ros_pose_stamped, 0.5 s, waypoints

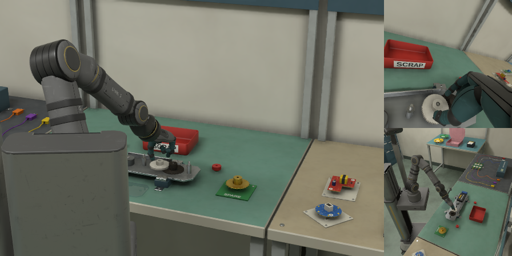R 453 -163 917, 32 13 -94, 39 -92 0, 22, tips 13 16 105, 13 63 106, 6 36 62. Base. Camera -1179 -163 1664, 92 -5 -38, -5 -100 0
pose: {position: {x: 0.4529, y: -0.1626, z: 0.9174}, orientation: {x: -0.964, y: -0.197, z: -0.173, w: 0.033}}
gripper: {position: 0.0215}
thumb: {thumb_x: 0.0125, thumb_y: 0.0156, thumb_z: 0.1046}
index: {index_x: 0.0126, index_y: 0.0631, index_z: 0.1056}
middle: {middle_x: 0.0057, middle_y: 0.0364, middle_z: 0.0619}
base: {forward: 0.0000, left: 0.0000, turn_left: 0.000}

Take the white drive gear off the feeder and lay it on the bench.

pose: {position: {x: 0.4581, y: -0.1604, z: 0.9004}, orientation: {x: -0.964, y: -0.197, z: -0.173, w: 0.034}}
gripper: {position: 0.0082}
thumb: {thumb_x: 0.0126, thumb_y: 0.0236, thumb_z: 0.1046}
index: {index_x: 0.0126, index_y: 0.0506, index_z: 0.1057}
middle: {middle_x: 0.0057, middle_y: 0.0364, middle_z: 0.0620}
base: {forward: 0.0000, left: -0.0001, turn_left: 0.000}
